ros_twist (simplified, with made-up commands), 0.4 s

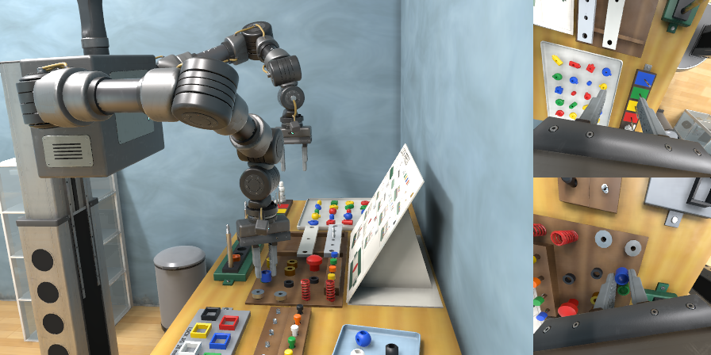R 479 -170 43, 0 1 -100, -92 -39 0, 23. L 493 278 182, 0 0 -100, -100 0 0, 54. Base. Camera 687 -1191 502, -18 96 -23, 98 17 -6

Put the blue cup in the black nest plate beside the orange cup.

right_twist: {linear: {x: -0.023, y: 0.089, z: 0.045}, angular: {x: 0.00, y: -0.01, z: 1.23}}
right_gripper: {position: 0.000}
left_twist: {linear: {x: 0.000, y: 0.000, z: 0.000}, angular: {x: 0.00, y: 0.00, z: 0.00}}
left_gripper: {position: 0.054}
cmd_vel: {linear: {x: 0.000, y: 0.000}, angular: {z: 0.000}}
